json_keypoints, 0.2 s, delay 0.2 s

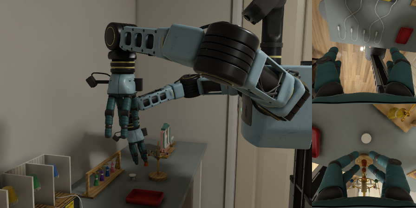R 506 -250 892, -19 -8 -98, 39 -92 0, 20, tips 19 -18 131, 19 18 131, -19 18 130, -19 -18 131. L 453 254 1131, 0 0 -100, 0 -100 0, 112, tips 19 66 131, 19 -66 131, -19 -66 131, -19 66 131. Base. Camera 267 1004 1290, 14 -98 -13, -99 -14 1
{"right": {"points": [529.1, -240.0, 1009.4, 498.3, -231.3, 892.1, 513.8, -267.8, 892.0], "thumb": [18.6, -17.7, 131.1], "index": [18.6, 18.2, 130.8], "middle": [-18.6, 18.4, 130.4], "ring": [-18.6, -18.4, 130.8]}, "left": {"points": [452.9, 253.8, 1251.0, 452.8, 188.0, 1131.1, 452.7, 319.7, 1131.0], "thumb": [18.6, 66.1, 131.0], "index": [18.6, -66.1, 131.0], "middle": [-18.6, -66.1, 131.0], "ring": [-18.6, 66.1, 131.0]}, "base": [0.0, 0.0, 0.000]}

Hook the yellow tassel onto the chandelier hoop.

{"right": {"points": [554.2, -206.1, 1018.4, 524.6, -217.8, 901.0, 559.1, -237.6, 901.0], "thumb": [18.6, -17.8, 130.3], "index": [18.6, 18.4, 130.8], "middle": [-18.6, 18.3, 130.6], "ring": [-18.6, -18.2, 131.0]}, "left": {"points": [453.5, 254.7, 1250.6, 453.4, 188.8, 1130.6, 453.3, 320.5, 1130.6]}, "base": [0.1, 0.1, 0.000]}
